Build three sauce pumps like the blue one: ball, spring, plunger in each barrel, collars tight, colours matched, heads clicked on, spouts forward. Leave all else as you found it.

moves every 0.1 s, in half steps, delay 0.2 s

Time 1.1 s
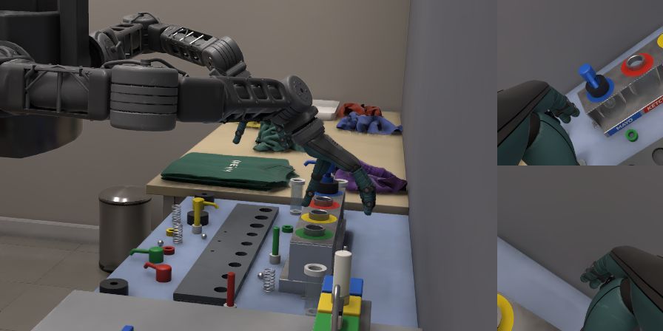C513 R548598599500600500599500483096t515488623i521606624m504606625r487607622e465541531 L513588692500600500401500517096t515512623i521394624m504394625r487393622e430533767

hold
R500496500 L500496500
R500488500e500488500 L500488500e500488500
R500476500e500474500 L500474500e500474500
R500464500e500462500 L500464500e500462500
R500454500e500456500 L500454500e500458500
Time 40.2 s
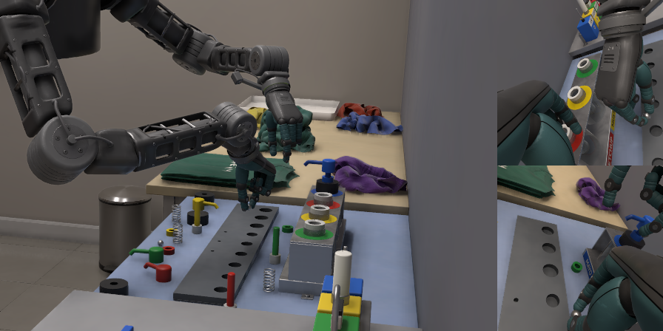C513 R509611641491599509566499575000t515537624i516560625m507544564r490542556e426570563 L523589664501600500461500592032t515486625i515421625m507456574r490460566e467544762

R584462452500532500500 L500504502500504500500
R586464450500532498500 L500502500500502500500
R584468450498532498500
R571476459498530500500 L500500500
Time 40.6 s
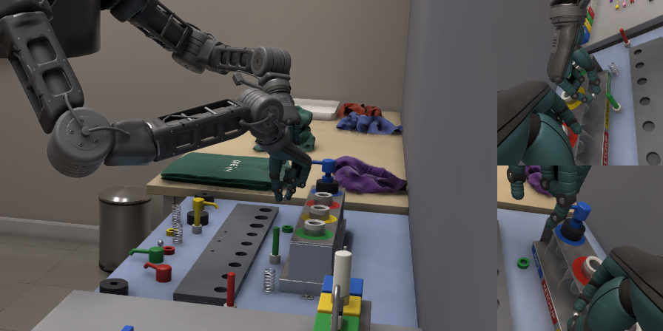C513 R527603630493599511582499557000t515537624i516560625m507544564r490542556e433567564 L522590665501600500466501594032t515486625i515421625m507456574r490460566e466543764

R554484468500526500500
R536494479500520500500
R521500487500516498500
R510502495500510498500
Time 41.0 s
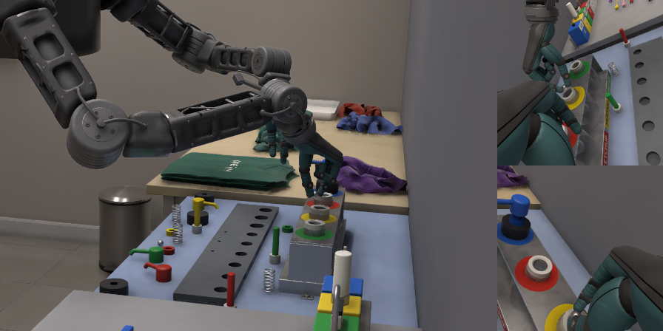C513 R541598622495599512592500539000t515537624i516560625m507544564r490542556e440563567 L522590665501600500466500594032t515486625i515421625m507456574r490460566e466543764

R502504498
R500502500498502500500
hold
hold
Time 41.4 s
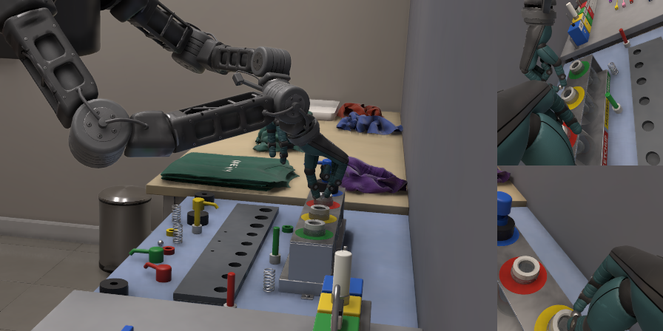C513 R543599621497599512594499534000t515537624i516560625m507544564r490542556e441563568 L522590665501600500466500594032t515486625i515421625m507456574r490460566e466543764

hold
R498512500
R498522500
R498522502
R500516502
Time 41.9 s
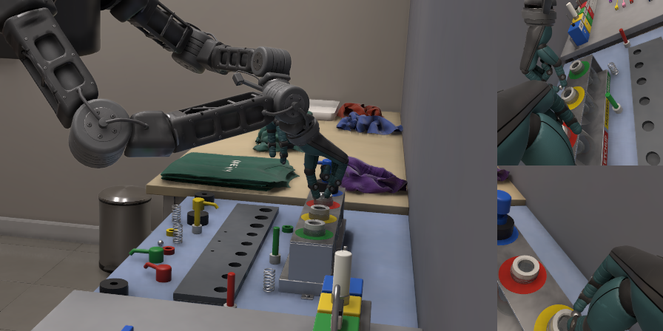C513 R543600621497599512594499533000t515537624i516560625m507544564r490542556e441563568 L522590665501600500466500594032t515486625i515421625m507456574r490460566e466543764

R500510500
R498506500
hold
R500502500
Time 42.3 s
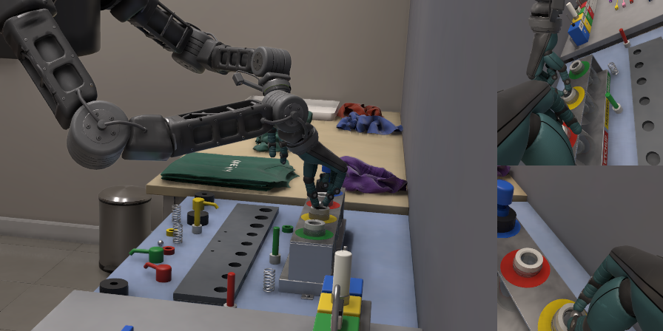C513 R543603621497599511594499533000t515537624i516560625m507544564r490542556e440564568 L522590665501600500466500594032t515486625i515421625m507456574r490460566e466543764

hold
hold
Rt502508497i502491497m500501499r500501500 L492498497500504500500t500494500i500506500
Rt500503499i500497499m500500499 L480498493500510500500t500498500i500502500
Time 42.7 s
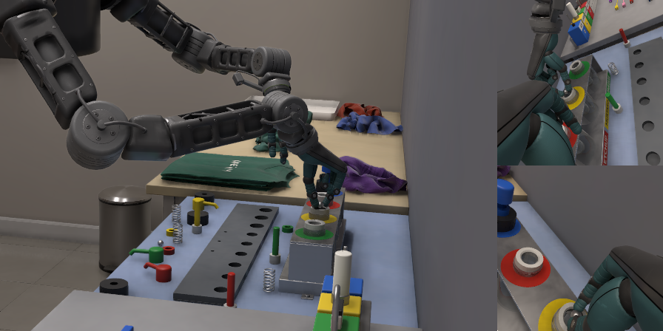C513 R543603621497599512594499533000t515537624i516560625m507544564r490542556e440564568 L522590665501600500466500594032t515486625i515421625m507456574r490460566e466543764

Rt500499500i500501500m500499500r500499500 L461506487500514500500t501493499i501506499m500500499r500500499
Rt500497500i499503500m500499501r500499500 L441516480500516500500t500495500i500505500m499500500r501500500
R498492498500496500500t500495500i500505500 L424524474500518500500r500500501
R496482496500492500500t500490500i499508500m500498503r500499504 L414532470500518500500t500497500i500503500m500500501r500500501
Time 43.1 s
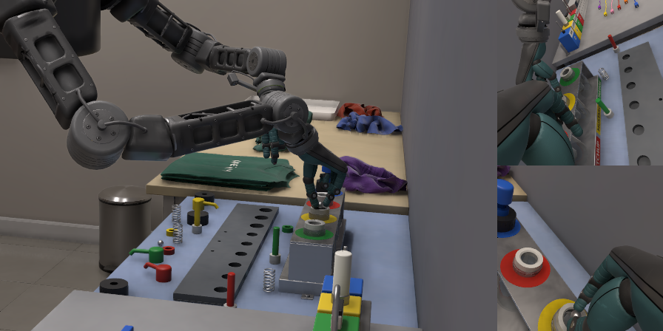C513 R543603621497599512594499533002t515536624i516561626m507544563r490542556e440564568 L516591663501600500473500596024t515480624i516426625m507456574r490460566e466543764

R491466483498486498500t500493500i500504500m500500506r500499505 L410538467500518500500t500499500i500502500
R484454469496480498500m500500505r500499506 L412540468500518500500t500496499i500505499m500500499r500500499
R477444452494472498500i500499500m500500504r500499506 L412540468500518502500t500497500i500503500m500501500
R472440444492466497500m499500502 L412542470500518502500t500497500i500503500m500501500
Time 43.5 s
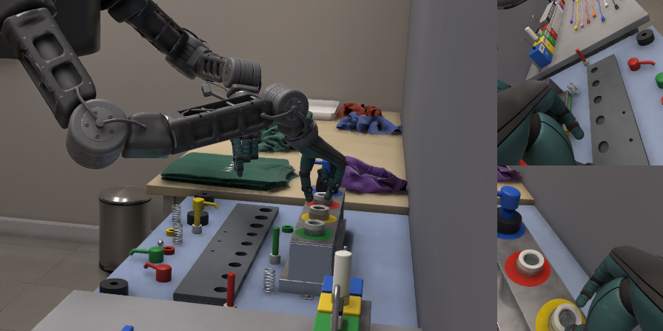C513 R541599619497599510592499540013t515527624i515567625m507543568r490541560e440563566 L498598657501600500486500599019t515477624i515430625m506456574r490460566e462547764

R468442440492466495500m499500502 L414546470500518500500t500499500i500501500m500500501
R468448442494466496500m500500502 L414548470500518500500t500497499i500503499m500499500
R474462448496470496500m500500502 L416550470500518500500t499500500i499500500r500500501
R479474458496474498500m500500502 L422552472500518500500
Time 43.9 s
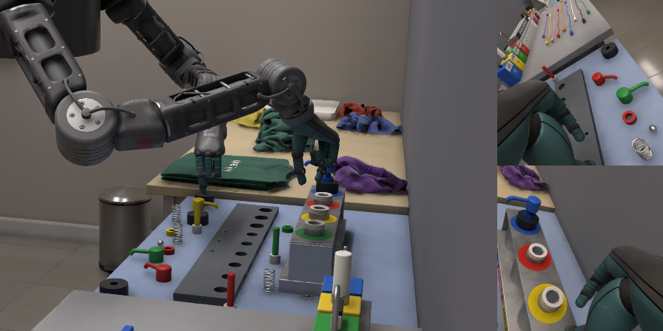C513 R535586607498600504579499561013t515527624i515567626m506543571r490540565e438559555 L480608650501600500500500600013t515473624i516433625m506457574r490460566e459553761

R484488473496480498500 L433550477500516500500t500502501
R491496483498486498500m500501502 L445546482500514500500
R497502492498492500500 L463538487500510500500
R500504496500496500500 L476532492500508500500
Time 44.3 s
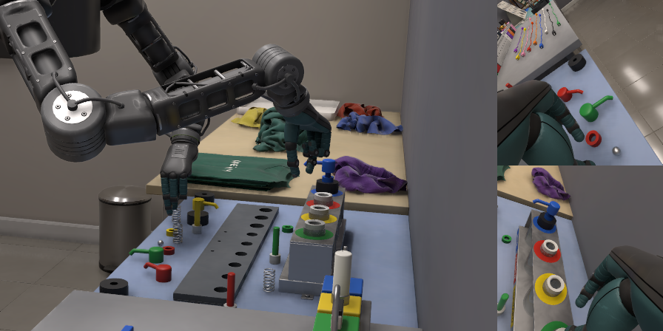C513 R531582598501600501567499575013t515527624i515567626m506543573r490540566e435555547 L463620644501600500514500599015t515474625i515433625m506456574r490460566e454560756

R500504500500498500500 L490522497500506500500
L496514500
hold
hold
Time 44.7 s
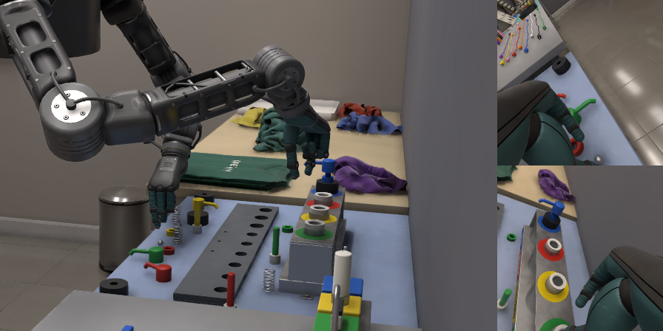C513 R531582598501600500565499576014t515527624i515567626m506543574r490540566e435555546 L459625643501600500518500598015t515474625i515433625m506456574r490460566e453562754

L500500500
hold
L500502500
L502516496
L502530494500502500500
L501538492
L500538494
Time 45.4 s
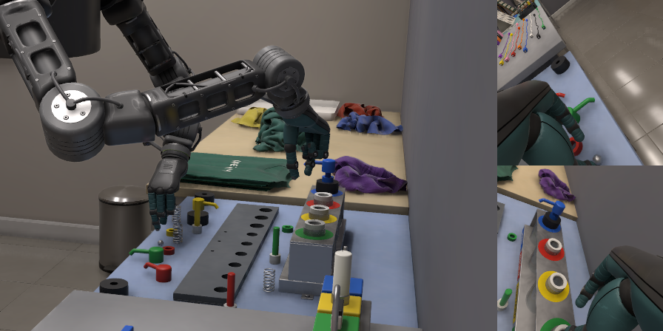C513 R531582598501600500565499576014t515527624i515567626m506543574r490540566e435555546 L460626643501600500518500598015t515474625i515433625m506456574r490460566e453562753

L500530498
L500520500
L500512500
L500506498
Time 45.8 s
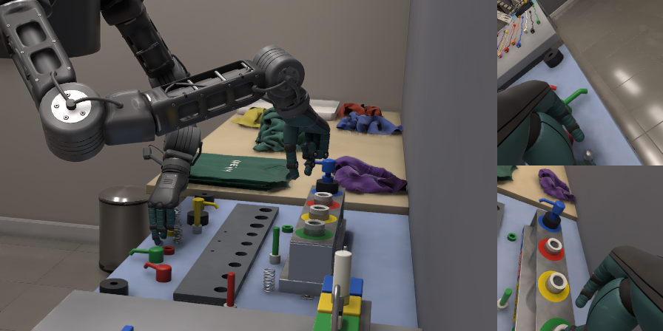C513 R531582598501600500565499576014t515527624i515567626m506543574r490540566e435555546 L460634642501600500519500598015t515474625i515433625m506456574r490460566e452564751

hold
hold
Lt500499499
hold
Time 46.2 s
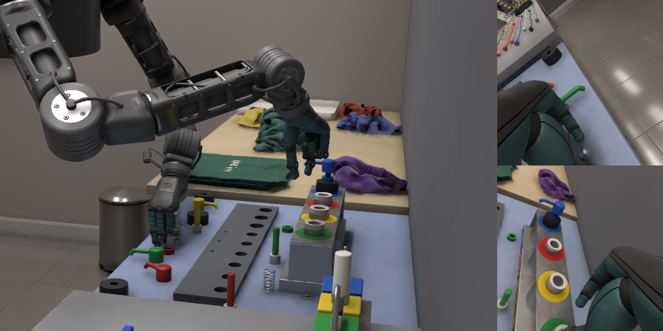C513 R531582598501600500565499576014t515527624i515567626m506543574r490540566e435555546 L460636642501600500519500598014t515474624i515433625m506456574r490460566e452565750

Rt500495500i500505500 Lt500494500i501504500
R498498500498496498500 L500502500t500496500
R496498498496492496500 L500502502500498500500t500496500i500505500
R490508493494488494500 L500502502t500496500i500504500
R485524489493482491500 Li500505500
R477544482491478487500 Lt500496500i501505500
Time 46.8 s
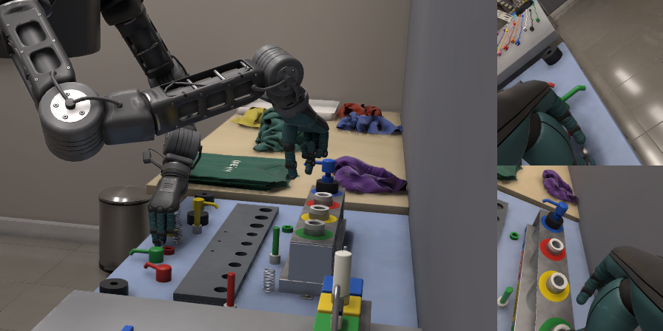C513 R530582598503600499562499578021t515522624i515572626m506544574r490540566e435554546 L460636642501600500518500598008t515469624i515436625m506456574r490460566e452565750

R471558480491474483500 Lt500496500i501506500
R466570477491472483500 Lt500496500i501506500
R466576475491472483500 L500502502t500498499i500504498r500500499
R468580476491474481500 L500496502t500494498i501507497m500500498r500500498
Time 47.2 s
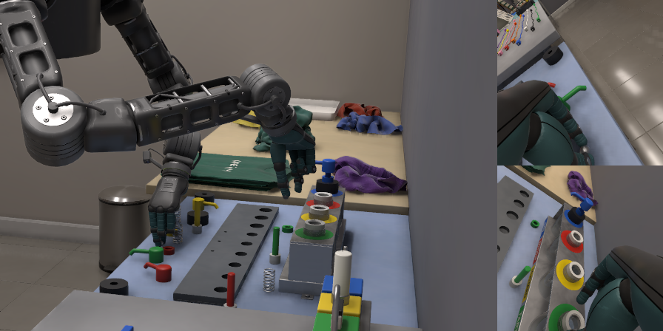C513 R525594593516599493545499589021t515522624i515572626m506544574r490540566e426557542 L460635641501600500518500598002t515466625i516441626m506456574r490460566e452565751

R468580476493474481500 L500486502t501489496i502511496m500500497r500500497
R473572480495476486500 L504466500500498500500t501488496m500500497r500500497
R479560482497480488500 L510450501500494500500m500500497r500500497
R487542489497484490500 L526434502500488500500i501511496m500500497r500500497
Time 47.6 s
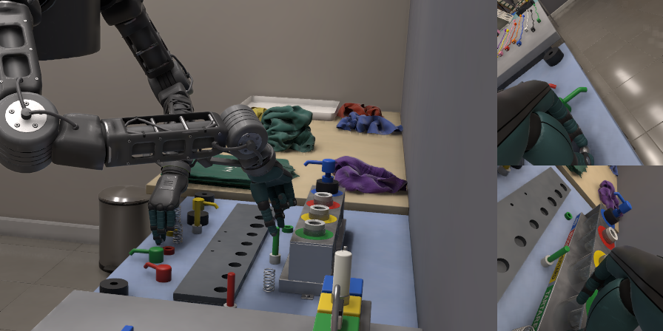C513 R519609588528596492529499596021t515522624i515572626m506544574r490540566e418558539 L460633642501600500518500598001t515465624i516442625m506456572r490460564e452564751

R490530493497488492500 L542422503500484500500m500500497r500500497
R498516496498494494500 L562420504500480500500m500500497r500500497
R500510498500498498500 L582428506500478500500e531476508
R500504500500498500500 L594438507500476502500m500500497r500499497e536476503
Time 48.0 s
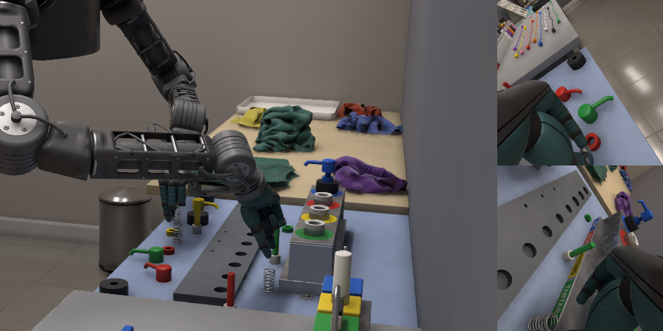C513 R517617586536593493519500598021t515522624i515572626m506544574r490540566e414559539 L466619642501600500508500600001t515465624i516442625m506456568r490460560e454562754

L602448507500474500500
L606458508500474500500m500500497
L606464506500476500500m500499498r500499499
L610470506500476500500
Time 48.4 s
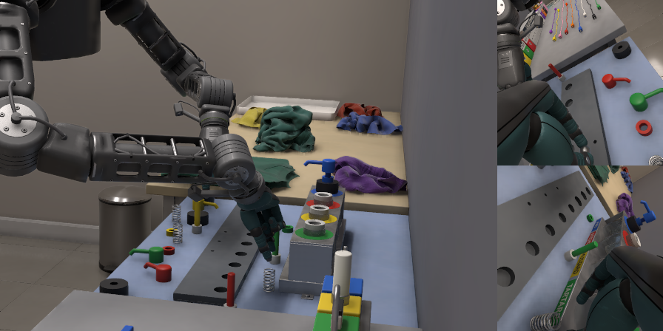C513 R517618586536593494518500598021t515522624i515572626m506544574r490540566e414560539 L487606644501600500490500599001t515465624i516442625m506456565r490459557e460557755

L612474506500476500500
L612480506500474500500
L612486506500474498500
L612490506500474498500
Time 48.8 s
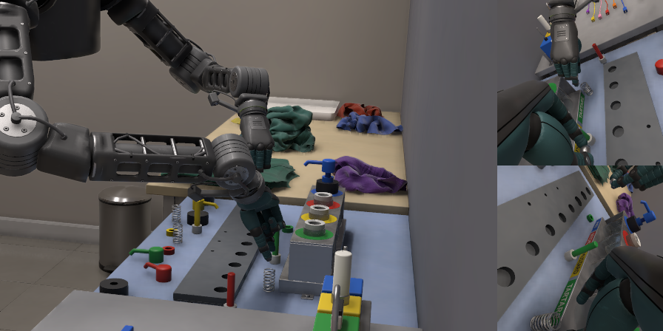C513 R517618586536593494518500598021t515522624i515572626m506544574r490540566e414560539 L510600645500600500472500596001t515465624i516442625m507455563r490458556e467554751

L610492506500474500500
L600496505500476500500
L584502502500480498500
L562506500500484498500
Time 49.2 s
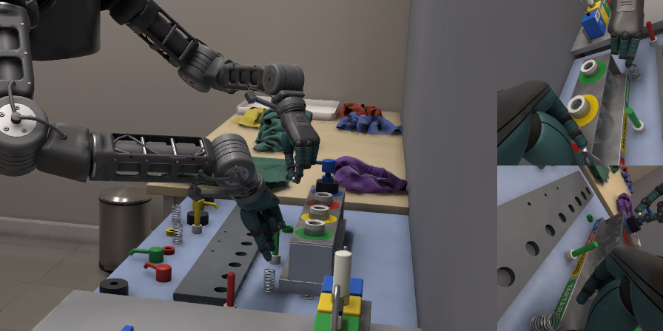C513 R517618586536593494518500598021t515522624i515572626m506544574r490540566e414560539 L534597646499600500454500589001t515465624i516442625m507455563r490458556e473553744

L544508499500486498500
L528506500500490498500
L514504499
hold
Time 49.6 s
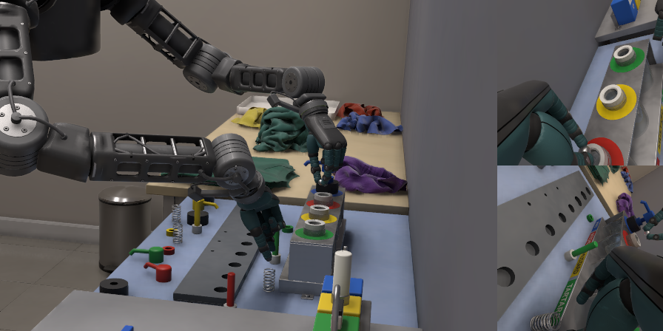C513 R517618586536593494518500598021t515522624i515572626m506544574r490540566e414560539 L546599647500600500444500583001t515465624i516442625m507455563r490458556e477552737

L500502500
hold
hold
R500514500 L500510500
R502528500 L500520500
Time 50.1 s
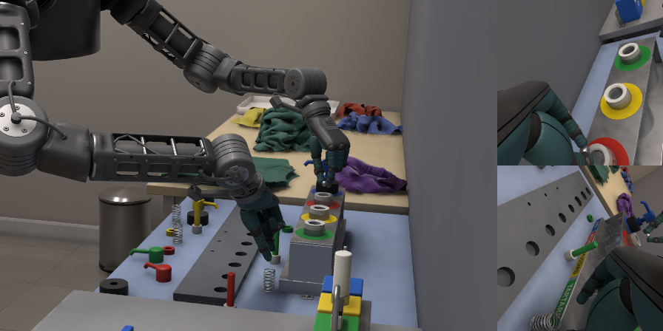C513 R517618586536593494518500598021t515522624i515572626m506544574r490540566e414560539 L548599647500600500443500582001t515465624i516442625m507455563r490458556e477552736

R500538500 L498522502
R500538500 L500516502
R500530500 L500510500
R500520500 L500506498
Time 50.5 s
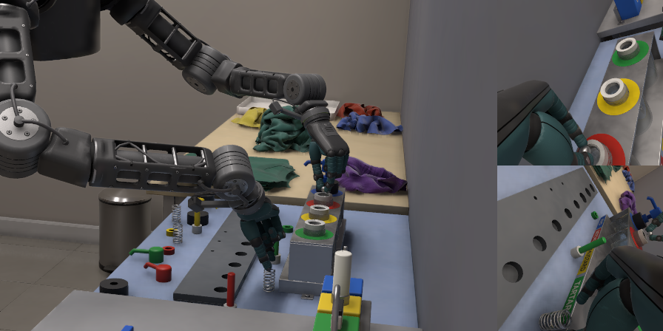C513 R517624586536593494518500598021t515522624i515572626m506544574r490540566e414561541 L547603647500600500443500582001t515465624i516442625m507455563r490458556e476553736

R500512500
R500506500
hold
hold
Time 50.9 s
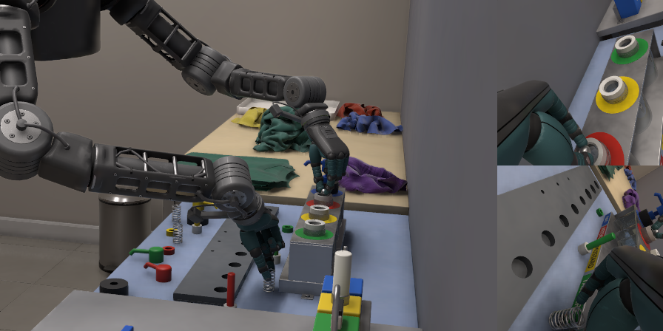C513 R517628586536593494518500598021t515522624i515572626m506544574r490540566e414562543 L548604647500600500443500582001t515465624i516442625m507455563r490458556e476553736

hold
R500500500t501506500i500495500 Lt501494498i501505498
R500500500500502498500 Lt500501500i500501500
Rt500505500i500494500 Lt500502500i500498500
R500502500500500500500t500504500i500494500 L498500500t500504500i499496500
R500500500t500504500i500494500 L492494501500502500500t500510500i499489500m500500502r500501502
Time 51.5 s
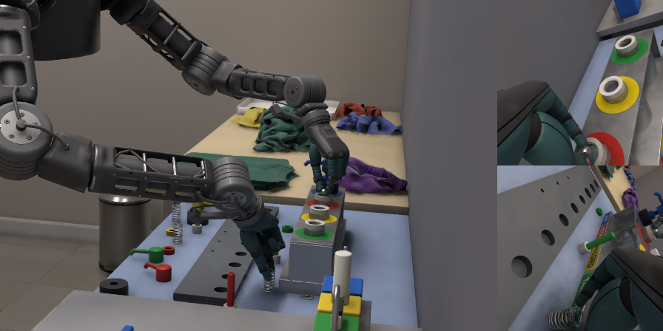C513 R517628586537593493519500598013t515527624i515567626m506544574r490540566e414562543 L548604647500600500443500582004t515467624i516441626m507455563r490458556e476553736

Rt499504500i500494500 L482488501500506500500t500512500i499485500m500501506r500501505
Rt500501499i500497499 L458488501500512500500t500508500i500491500m500501504r500502506
Rt500506498i501493497m500500498r500500499 L434494501500516500500m500502505r500501506
R498494500t501510497i502490496m500500497r500500497 L410502502500518500500m500500505r500500505e475502544
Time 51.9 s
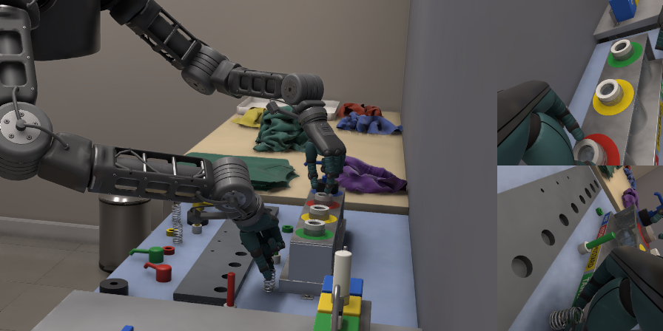C513 R517628586537593494518500598009t515529625i515563626m506544574r490540566e414562543 L545602647501600500446501584020t515477624i515429625m507456567r490459560e476553737

R498486500t501512497i501490497m500500497 L396506503500518502500m500500505r500500503
R498470502i501490497m500500497r500500497 L392508502500518502500
R494454504m500500497r500500497 L390512502500518500500m500500502r500500501
R494434504m500500497 L392514502500518500500
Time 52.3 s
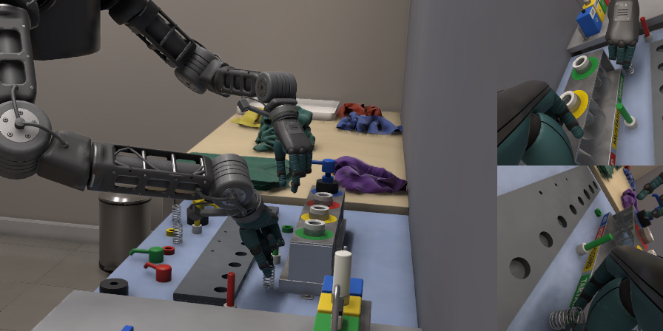C513 R517626586536593494518500598008t515530624i515562625m506544571r490540563e414562542 L525602647500600500457500590022t515479624i515427625m507456573r490460565e470554746

R500418506m500500497r500500497 L392516502502516502500
R513408513 L392518502502516502500
R527406518m500500497r500501497 L394522502500518500500
R546414523 L394526502500518500500
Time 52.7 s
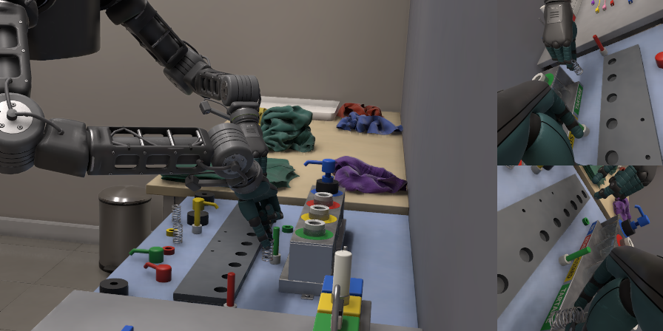C513 R516611587537593493518500598008t515530624i515562625m507544568r490540559e413558538 L502606648501600500469500595022t515479624i515427625m507456574r490460566e463556754

R564428529m500500497 L396528503500518502500
R570452529r500501499 L410528502500516502500
R566476525 L428530503500516500500
R553494518m500501499r500502499 L446530500500514500500
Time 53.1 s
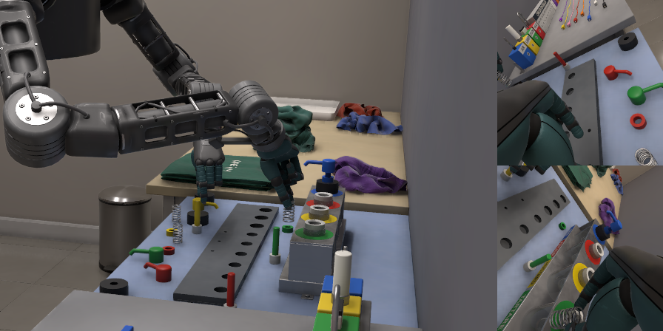C513 R527594593537593494518499598008t515530624i515562625m507544564r490541557e423556539 L479611648500600500482500598022t515479624i515427625m507456574r490460566e455558759

R537504511 L466526500500510500500
R522510506 L482520499
R510510503 L494514500500502500500
L498506500500502502500
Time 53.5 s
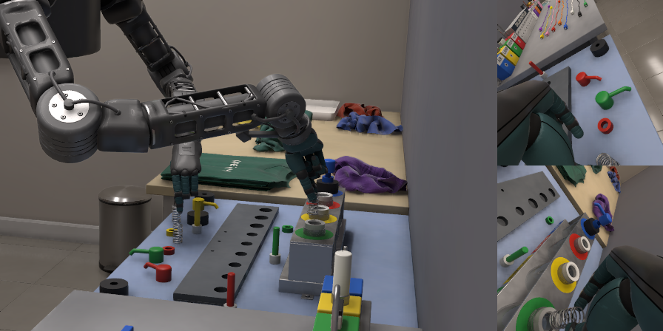C513 R537593596536593494518500598009t515530624i515562625m507545563r490543556e434555545 L469617648501600500491500600022t515479624i515427625m507456574r490460566e451559760

hold
hold
R500500500
L500504500
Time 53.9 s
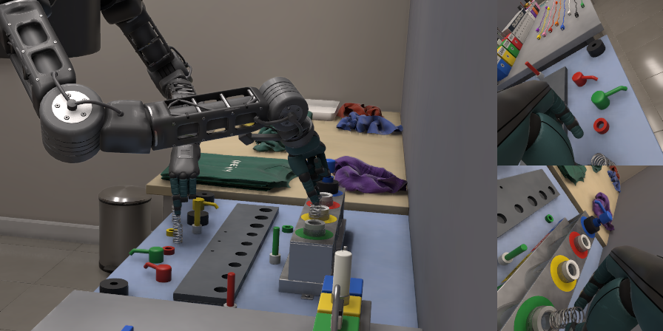C513 R538594596536593494518500598009t515530624i515562625m507545563r490543556e435555546 L468618648500600500491500600022t515479624i515427625m507456574r490460566e450559760

R500504502 L502516502
R500508502 L500530502500500498500
R500516502 L500538500
R500520500 L500538500
R500528500 L500530500
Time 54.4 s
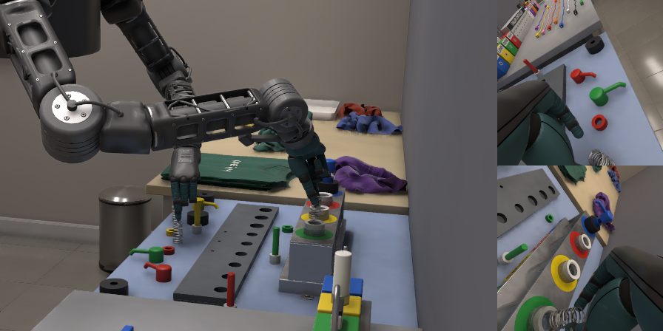C513 R538595596537593494518499598009t515530624i515562625m507545563r490543556e435556547 L469623648501600500492500600022t515479624i515427625m507456574r490460566e449561759

R500532500 L500520502
R500528502 L500512500
R500520500 L500508500
R500512500
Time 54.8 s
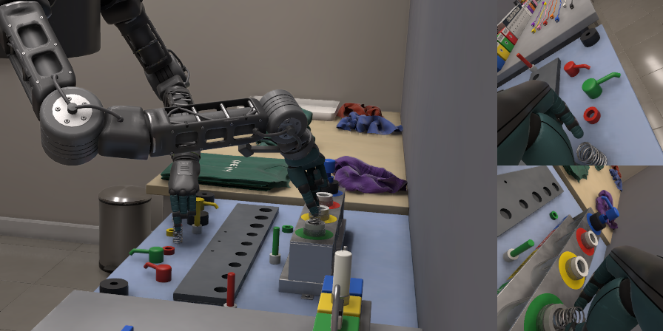C513 R538600596536593494518499598009t515530624i515562625m507545563r490543556e434557548 L469628648501600500491500600022t515479624i515427625m507456574r490460566e449561758

hold
R500500500
hold
hold
